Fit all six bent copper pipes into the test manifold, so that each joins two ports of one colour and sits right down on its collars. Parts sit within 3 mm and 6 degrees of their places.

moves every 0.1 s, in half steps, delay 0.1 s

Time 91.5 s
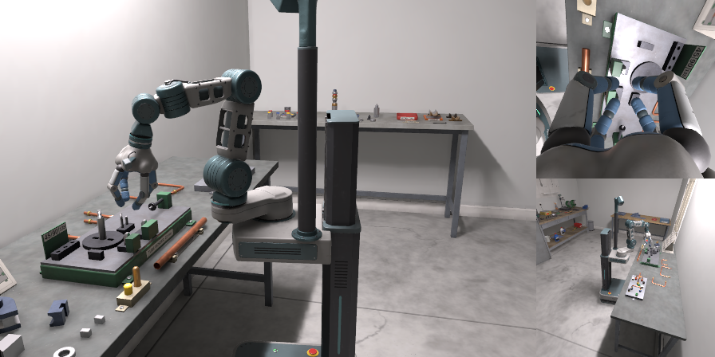C517 R403603539474597501429480568036t500472657i528500658m500527658r472500657e481531575

R415490552513448509500
R415496552513448511500
R415500550513450513500
R413502552515450512500
R415506552515448512500
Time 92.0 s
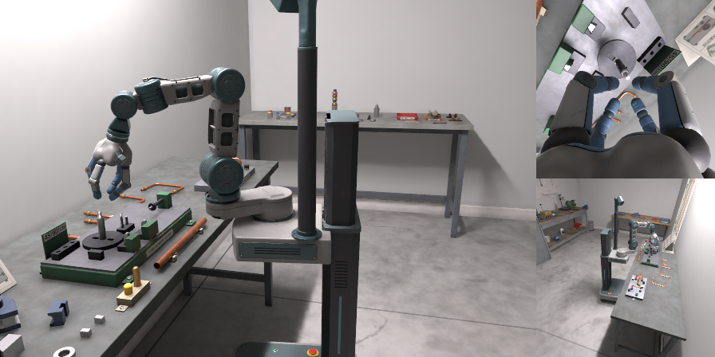C517 R380601553466594498409467525036t500472657i528500658m500527658r472500657e470530579

R415512552517448512500
R415518552517450512500
R415524550519452512500
R415534550519452510500
R419548547519452508500
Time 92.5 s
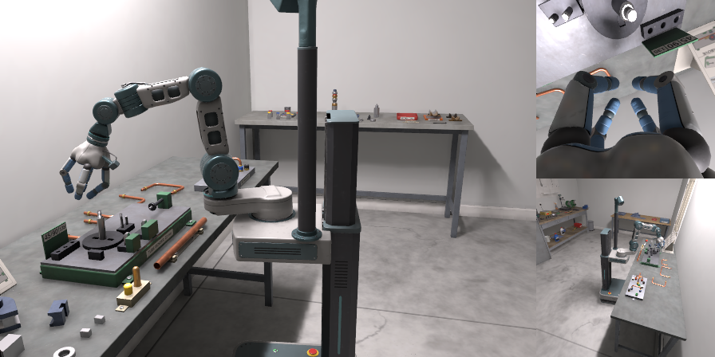C517 R357606567458591496412459475036t500472657i528500658m500527658r472500657e455530583

R424564545519458504500
R445576532514468502500
R466582520510480503500
R485574508504490504500
R496560502
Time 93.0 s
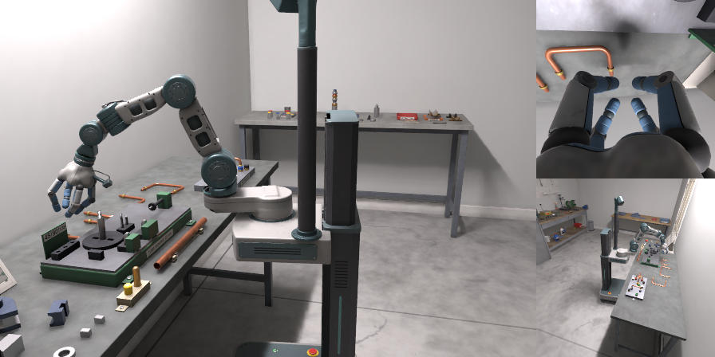C517 R341625576457590495426462445036t500472657i528500658m500527658r472500657e435535587

R502538500500500500500
R502516498
R500506498
hold
hold
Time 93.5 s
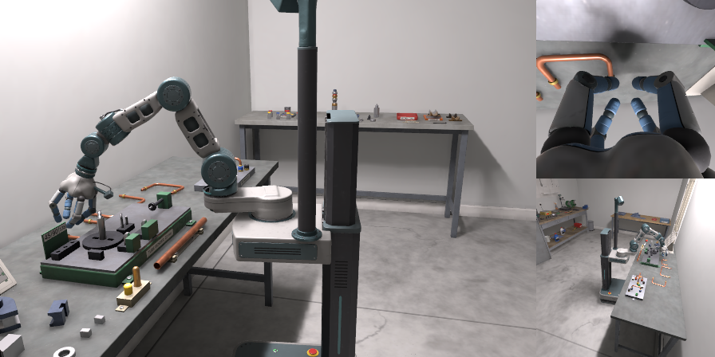C517 R341632576457590495426462445036t500472657i528500658m500527658r472500657e431537586

hold
R493506507503500488500
R483516514503500475500
R476526521502502468500
R476528521502502464500
R476530521504500463500
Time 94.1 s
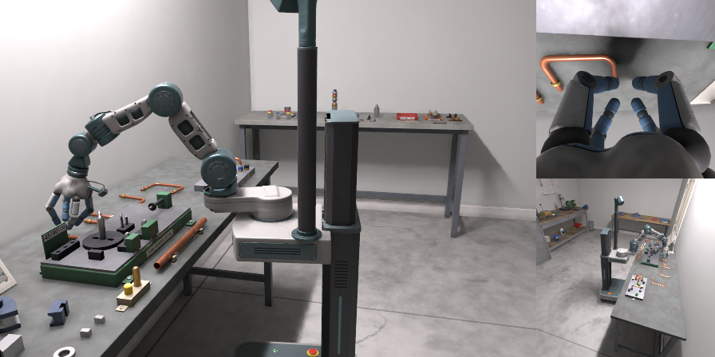C517 R338635578471596497421475445036t500472657i528500658m500527658r472500657e423542587

R478534519504500467500
R483538514503502473500
R487542511502502482500
R493540507501500490500
R496532502500500498500
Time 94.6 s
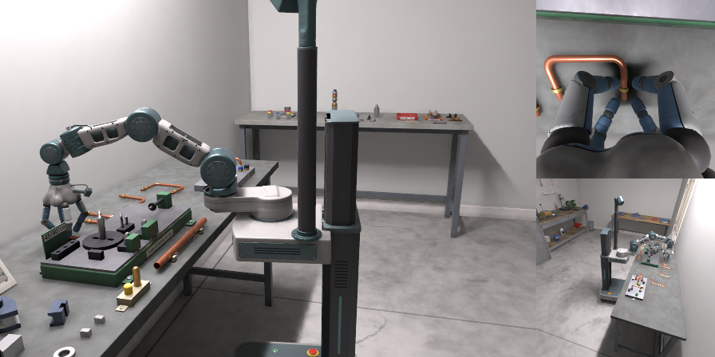C517 R334645583499600500417499445036t500472657i528500658m500527658r472500657e405561587

R500516500
hold
Rm500501500
R500504500
Rt500504500i495500500m500496500r504500500
hold
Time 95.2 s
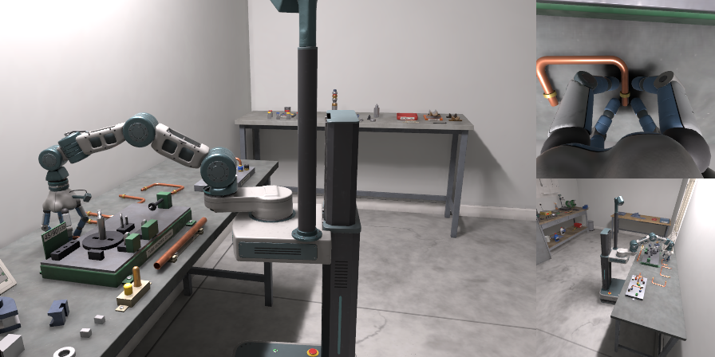C517 R334649583500600500417500445035t500472657i527500657m500527657r472500657e403564587

Rt500504500r504500500
Rt500504500i495500500m500496500r504500500
Rt500504500i495500500m500496500r504500500
Rt500504500m500496500r504500500
Rt500505500i495500500m500496500r504500500
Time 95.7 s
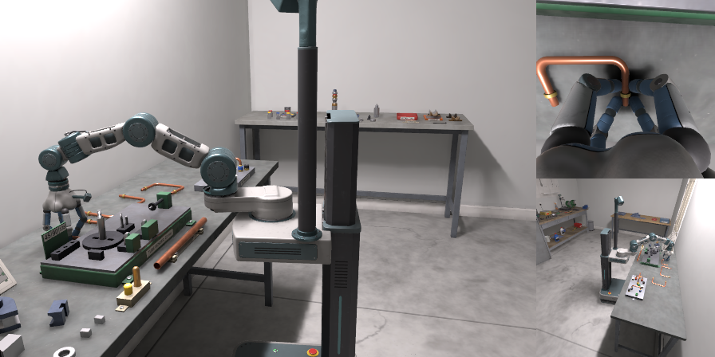C517 R334648583500600500417500445022t500479657i520500657m500521657r479500657e403564587

Rt500499500i501500500m500495500r504500500
Rt500504498i492500497m500493497r507500497
Rt500510495i484500492m500485492r515500492
Rt500515492i477500487m500479487r521500487
Ri479500488m500480488r520500488
R498502502m500481489
R493498509t500512494
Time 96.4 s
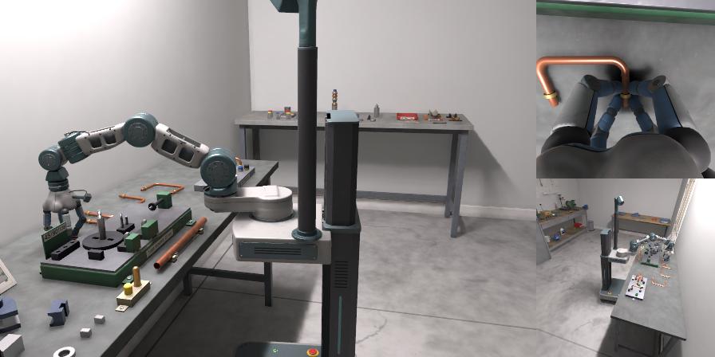C517 R334649583500600500417500445016t500482656i517500656m500517656r482500656e403564587

R484494518
R480492522
R482496522
R489498513
hold
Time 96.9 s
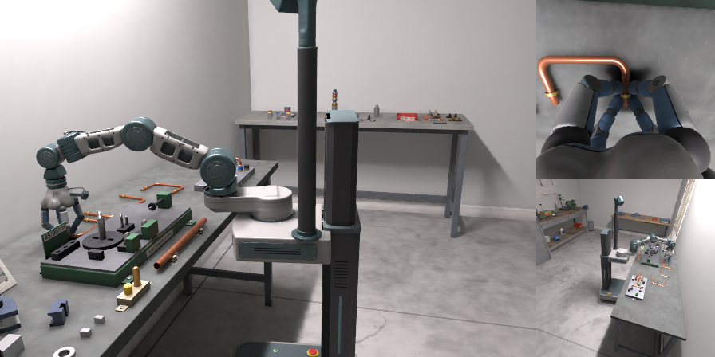C517 R330648587500600500416500445015t500483656i517500656m500517656r482500656e401568590

hold
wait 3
Rt500506497i490500495m500490495r510500495
Rt500501500i501500500m500499500r499500500
Rt500498500i502500500m500502500r498500500
Rt500496500i504500500m500504500r496500500
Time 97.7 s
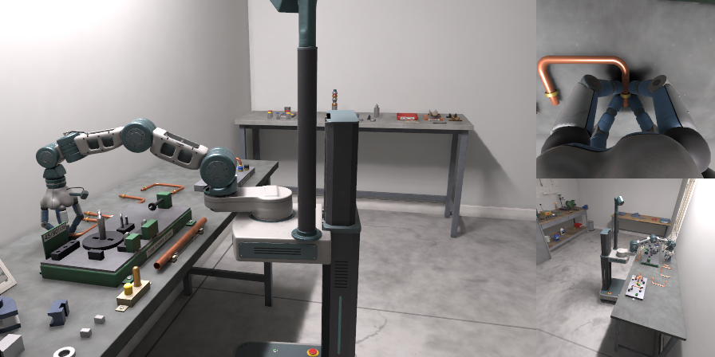C517 R330648588500600500417500445018t500482656i519500657m500518657r481500656e401569590

Rt500493500i507500500m500507500r494500500
Rt500493500i508500500m500507500r493500500
R498500500t500495501r495500501
Ri503500501m500503501
R500496500
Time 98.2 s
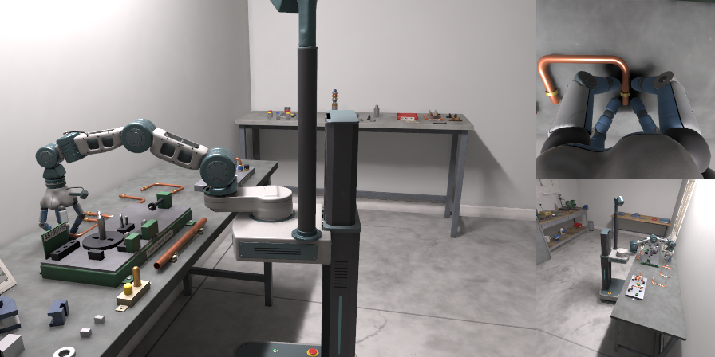C517 R330648588500600500417500445033t500474657i527500657m500526657r473500657e401569590

R502486500
R500474500
R500462500
R500464500
hold
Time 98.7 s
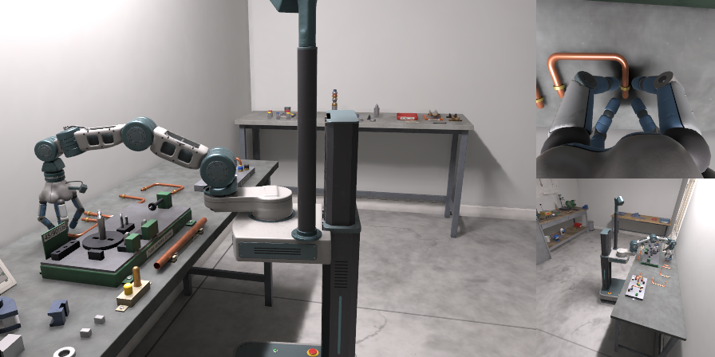C517 R330641588500600500417500445035t500473657i527500658m500527658r473500657e401567590

R500496500
hold
hold
R502486502500512502500
R504474504500528502500
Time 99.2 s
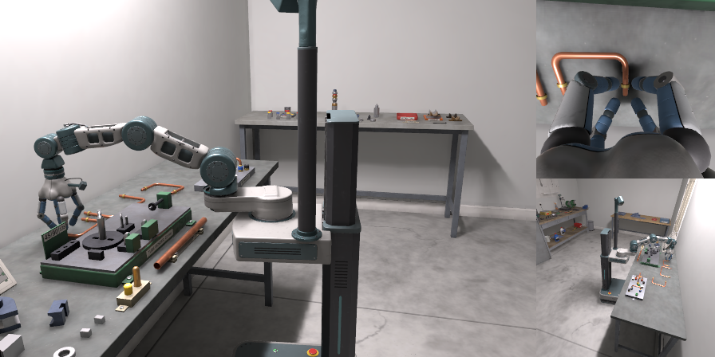C517 R330640588500600500416500446035t500473657i527500658m500527658r473500657e402567590

R509472505498540504500
R513482505499548506500
R515486506499552508500
R515488506497554510500
R515492508497554510500
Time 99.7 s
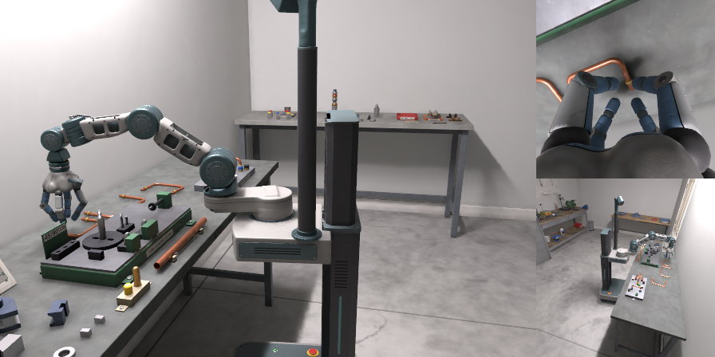C517 R332634589494600500401494484035t500473657i527500658m500527658r473500657e407558589

R517494510495552511500
R521494508493552513500
R523492510493552513500
R524492513494552515500
R524496513492550515500
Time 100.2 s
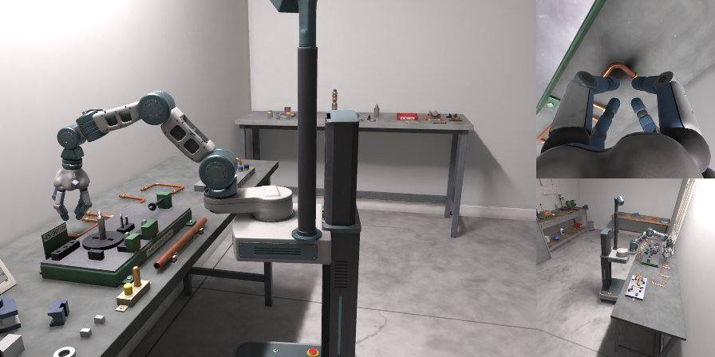C517 R337632592482598501407483534035t500473657i527500658m500527658r473500657e416547589

R530496513488548517500
R534496516488548521500
R538496518487546524500
R540498520487542524500
R545500521488534517500
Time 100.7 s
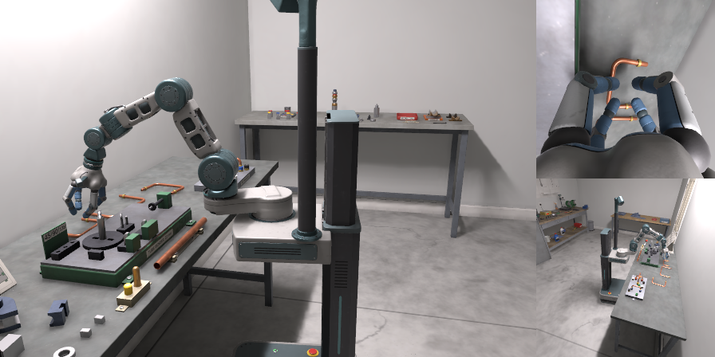C517 R345631596464593502436474572035t500473657i527500658m500527658r473500657e431538588

R545500521489526509500
R530500515492516503500
R513502509
R502502504500502500500
hold
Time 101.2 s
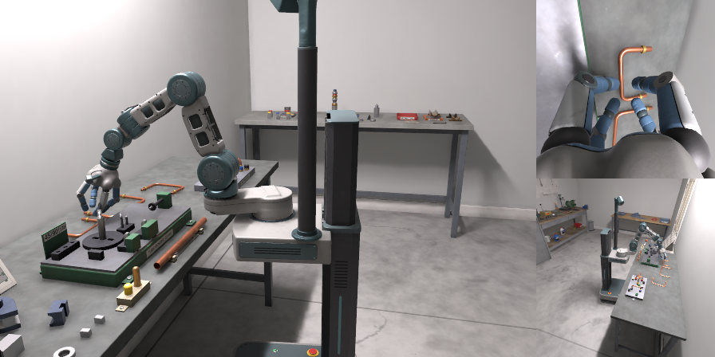C517 R353632600458591502451475584035t500473657i527500658m500527658r473500657e440533589

hold
R494508501499500488500
R486516500499500476500
R478524500498500466500
R476528499498500462500
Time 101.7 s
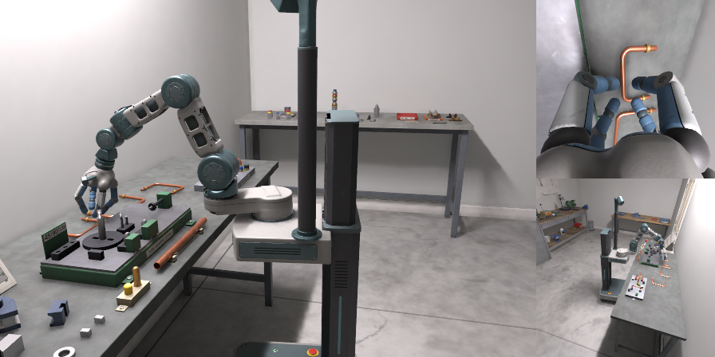C517 R351634600469595502449482584035t500473657i527500658m500527658r473500657e436535589

R476534501498500464500
R478538500498500466500
R484542500499500474500
R488544501498500484500
R496536500
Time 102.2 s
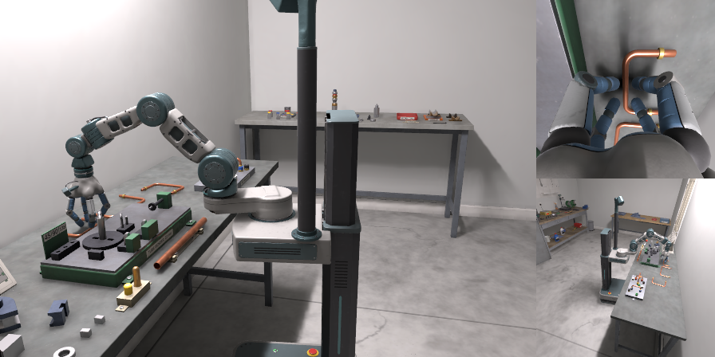C517 R347644600498600500446499584035t500473657i527500658m500527658r473500657e415549592

R498528500
R500514498
hold
Rm500501500
hold
Rt500504500i495500500m500495500r505500500
Rm500495500
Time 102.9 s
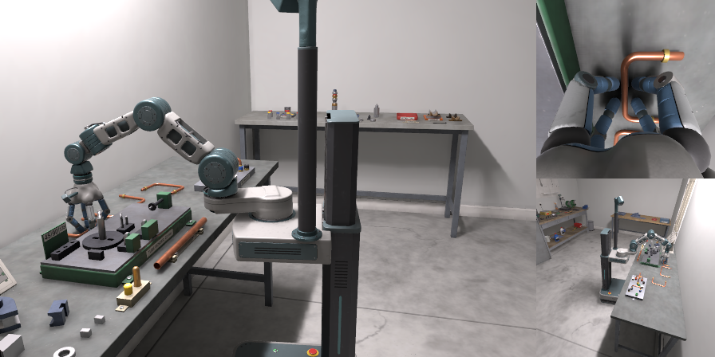C517 R346648600499600500446500584035t500473657i527500658m500527657r473500657e411553593

Rt500504500i495500500m500495500
Rt500504500i495500500m500495500r504500500
Rt500504500i495500500m500495500r504500500
Rt500504500i495500500m500495500r504500500
Rt500505500i495500500m500495500r504500500
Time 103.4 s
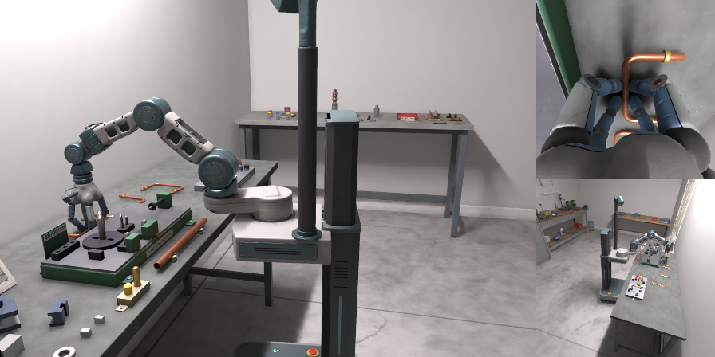C517 R346648600499600500446500584020t500480657i519500658m500519657r480500657e411553593

Rt500499500i499500500m500500499r502500500
Rt500509495i484500492m500484492r515500492
Rt500520488i469500480m500470480r530500481
Rt500526483i462500471m500463472r537500472
Rt500520488i469500477m500470479r532500478
Rm500471479
Rt500520488i470500478m500470478r531500478
Rt500520487i469500476m500469477r532500476
hold
R502502500t500522486i467500474m500467475r533500474
R502486500
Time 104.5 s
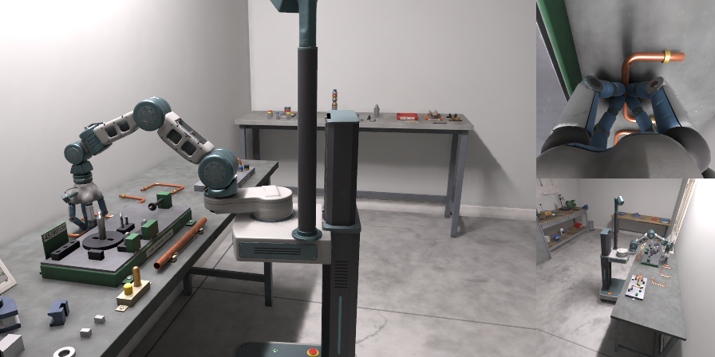C517 R346648600499600500446500584008t500485655i512500655m500513655r486500655e412553593

R500464502500498498500
R501438506502496500500t500522485i466500472m500466473r534500473
R504424514504494502500
R509414531511486505500
R513416549515478506500
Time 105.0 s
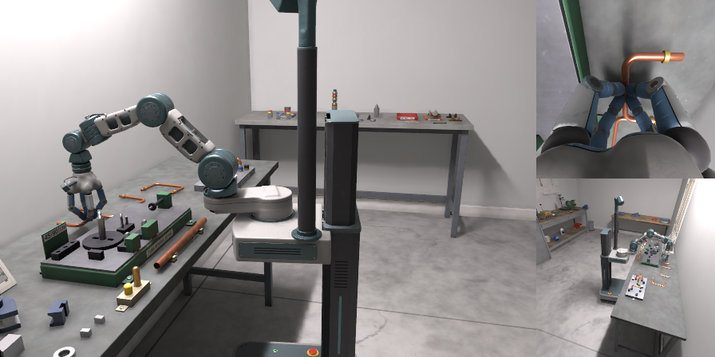C517 R347637601499600501444499583008t500485655i512500655m500513655r486500655e415549593

R517428559519472506500
R517444566521470506500
R520456572525466505500
R523464580528464503500
R526470586532460502500
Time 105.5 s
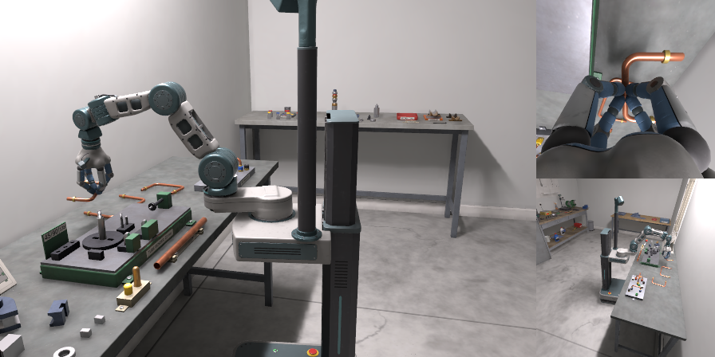C517 R351619618491598517426482564008t500485655i512500655m500513655r486500655e425540594

R528474591536458500500
R529478597538458498500
R529484597538458496500
R529488599540460496500
R529490597542462493500
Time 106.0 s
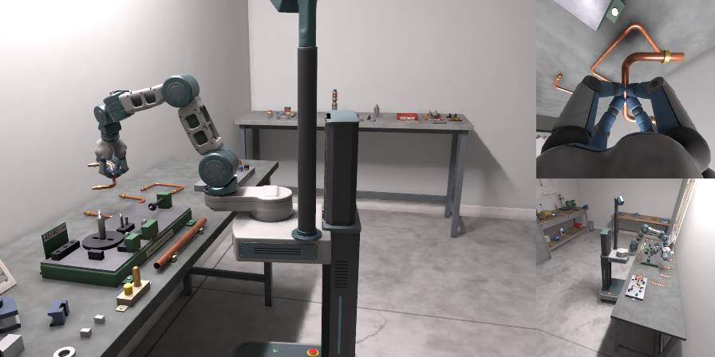C517 R358613643480589541408468523008t500485655i512500655m500513655r486500655e435535597

R529494597541464489500
R527498598543464487500
R527500600543466487500
R529500597543468487500
R529504597545470485500
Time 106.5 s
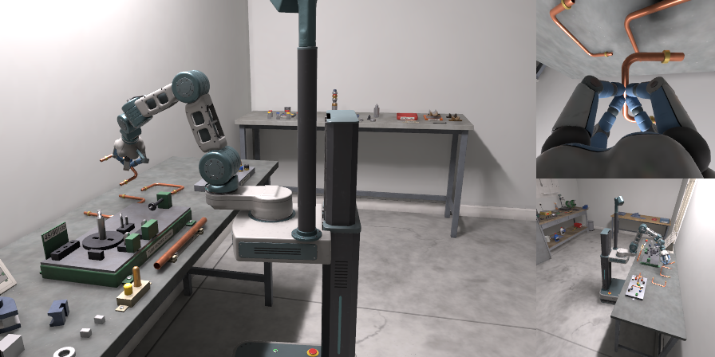C517 R365611670469572563405477480008t500485655i512500655m500513655r486500655e442533603

R529506599546472481500
R527510600546474479500
R527512600546476479500
R527514600548478479500
R527518600548480479500
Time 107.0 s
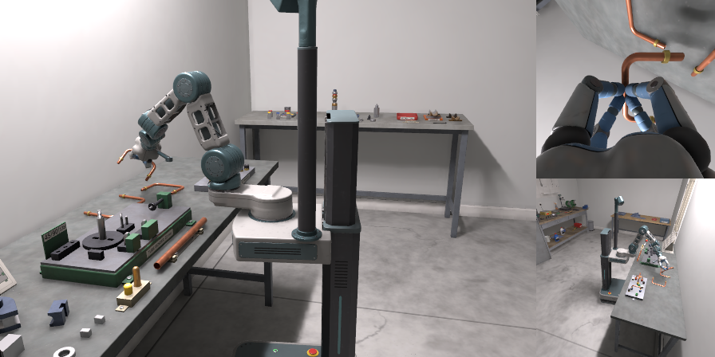C517 R372612697462548579412508452008t500485655i512500655m500513655r486500655e440535615

R527522600548482477500
R527524600548486477500
R527528600550488476500
R525536598548492475500
R522544588542494477500
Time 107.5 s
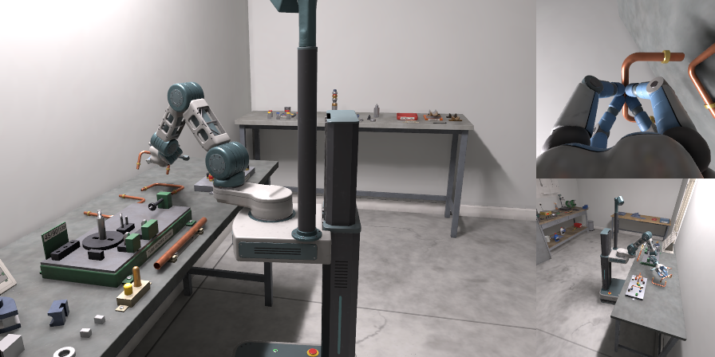C517 R379617724456520588426548453008t500485655i512500655m500513655r486500655e429547636

R520548572536496482500
R515552549525498487500
R509554529515498492500
R504546514508500497500
R503534506
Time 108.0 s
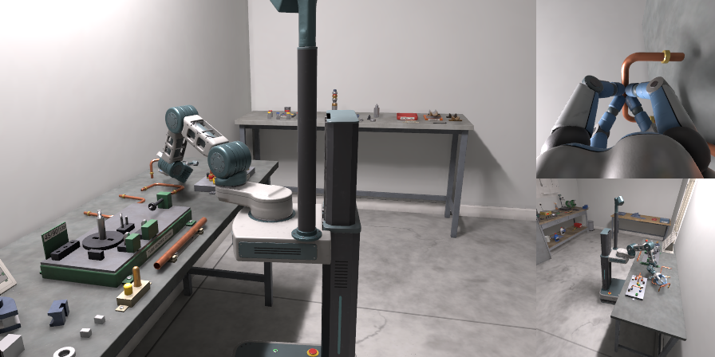C517 R383629741455502589437570467008t500485655i512500655m500513655r486500655e422569654

R500518498
R502506498500500500500
R500502500
hold
Rt500522486i467500473m500467474r534500474
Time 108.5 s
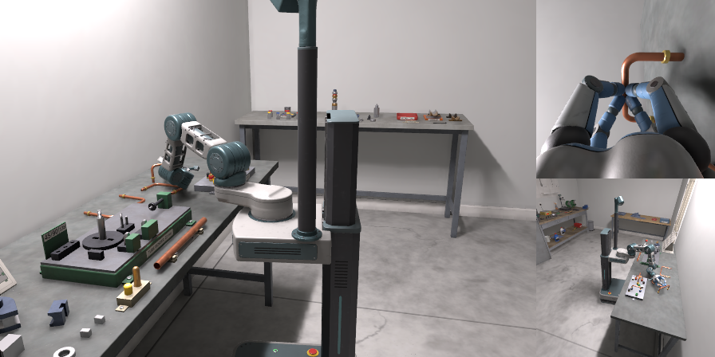C517 R383633741456500590437571468008t500485655i512500655m500513655r486500655e420574655

R504502496t500513491i477500483m500477483r523500483
R505502491t500496499i500500497m500500497r501500497
R505502489t500484502i518500502m500518502r484500502
R505502489t500481504i521500503m500521503r481500503
R505502489i520500504m500520504r482500504
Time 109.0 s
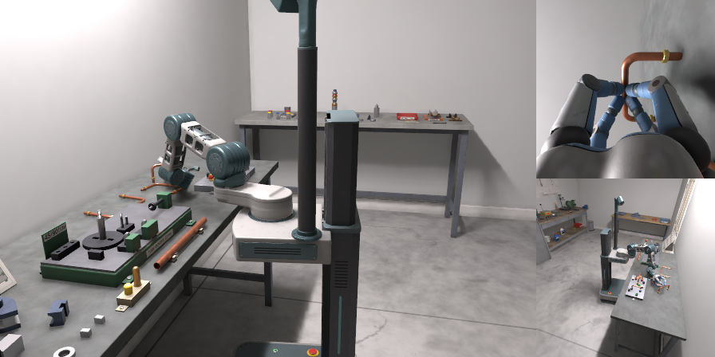C517 R384633740456501590437571468015t500481654i515500654m500515654r483500654e420574654

R505498491t500494502i509500502m500509502r492500502
R505496491492500497500t500499500
R503492494483498492500t500501500m500499500
R504488500474498487500i499500500m500499500r501500500
R502486502468498483500
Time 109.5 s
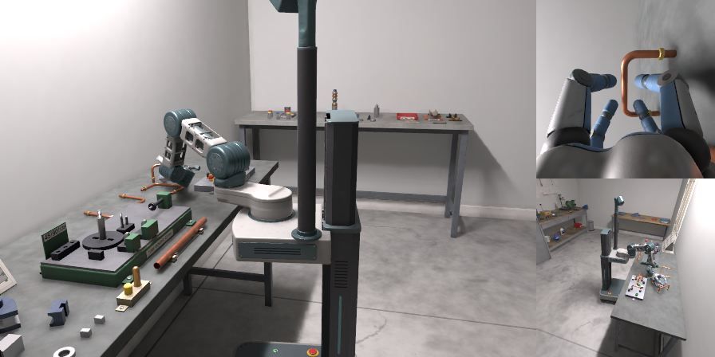C517 R385633738455507589439570464047t500467658i533500658m500533658r467500658e422568653

R500486500464498482500
R496486498462498480500
R494486501462496480500
R494486505462496482500
R497488508464498482500
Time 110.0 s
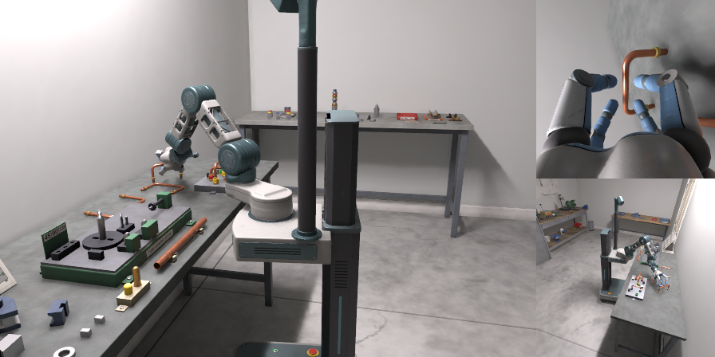C517 R385630738459542581451564442046t500467658i532500658m500532657r468500658e440548652

R495492509464500482500
R495494509466500482500
R497496510466500482500
R497498510466500482500
R495500511466500482500
